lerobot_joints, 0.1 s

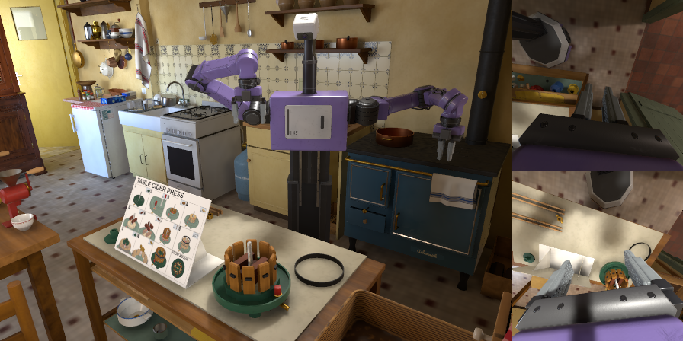R joints 152 54 64 115 -5 -124 99, 371 -204 486, 0 0 -100, 0 100 0, 94. L joints 77 122 112 123 -38 -118 11, 277 522 326, 0 0 -100, 51 86 0, 22. Torso joints 810. Base. Camera 1703 85 794, -92 -19 -35, -19 98 -4
{"right_j1.pos": 152.1, "right_j2.pos": 53.9, "right_j3.pos": 63.5, "right_j4.pos": 115.1, "right_j5.pos": -5.3, "right_j6.pos": -123.8, "right_j7.pos": 99.4, "right_grip.pos": 100, "left_j1.pos": 76.8, "left_j2.pos": 122.3, "left_j3.pos": 112.3, "left_j4.pos": 122.5, "left_j5.pos": -38.3, "left_j6.pos": -117.8, "left_j7.pos": 11.4, "left_grip.pos": 23, "t1.pos": 810.0, "forward.pos": 0.0, "left.pos": 0.0, "turn_left.pos": 0.0}

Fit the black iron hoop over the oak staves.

{"right_j1.pos": 152.1, "right_j2.pos": 54.0, "right_j3.pos": 63.5, "right_j4.pos": 115.2, "right_j5.pos": -5.3, "right_j6.pos": -123.8, "right_j7.pos": 99.4, "right_grip.pos": 100, "left_j1.pos": 76.7, "left_j2.pos": 122.3, "left_j3.pos": 112.4, "left_j4.pos": 122.6, "left_j5.pos": -38.3, "left_j6.pos": -117.8, "left_j7.pos": 11.6, "left_grip.pos": 23, "t1.pos": 810.0, "forward.pos": 0.0, "left.pos": 0.0, "turn_left.pos": 5.1}
